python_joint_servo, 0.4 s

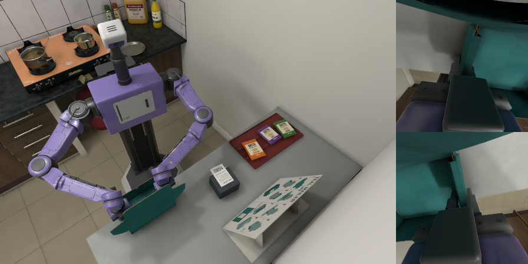R joints 71 56 96 99 -72 -99 68, 506 -261 37, 1 -1 -100, 10 -99 1, 23. L joints 82 10 79 80 -68 -93 106, 482 -27 19, 0 2 -100, 11 -99 -2, 13. Torso joints 755. Base. Camera 1041 -154 1215, -54 30 -78, 50 87 -1
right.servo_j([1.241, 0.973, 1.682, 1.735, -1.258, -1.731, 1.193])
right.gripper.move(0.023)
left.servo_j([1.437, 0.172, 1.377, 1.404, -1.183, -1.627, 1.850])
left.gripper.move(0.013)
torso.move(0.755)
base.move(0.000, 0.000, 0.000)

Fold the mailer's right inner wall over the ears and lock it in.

right.servo_j([1.242, 0.967, 1.667, 1.727, -1.277, -1.737, 1.208])
right.gripper.move(0.015)
left.servo_j([1.443, 0.132, 1.354, 1.358, -1.148, -1.680, 1.862])
left.gripper.move(0.008)
torso.move(0.754)
base.move(0.000, 0.000, 0.001)
